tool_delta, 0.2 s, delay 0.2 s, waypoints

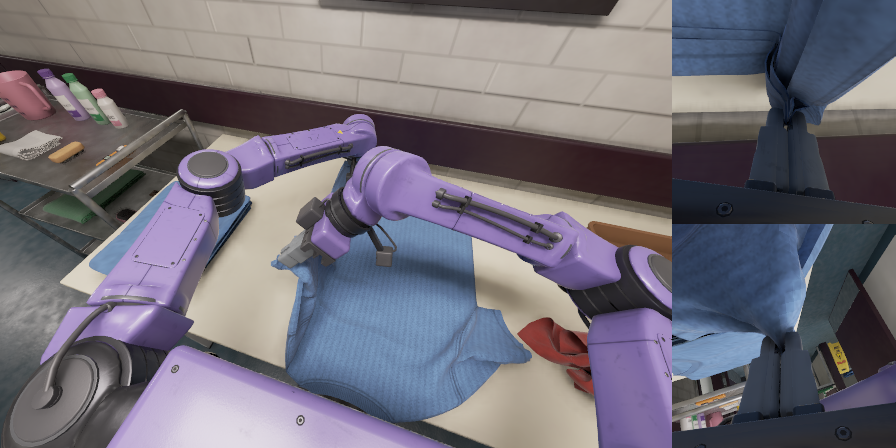R -77 350 209, -69 72 -7, -11 -20 -97, 5. L 55 480 642, 1 79 61, -94 -21 28, 4. Base. Head 17 52. Camera 553, 0 78 62, 100 0 0

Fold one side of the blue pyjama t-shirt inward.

R545507476500500500501 L500489499495498504499 B500500500
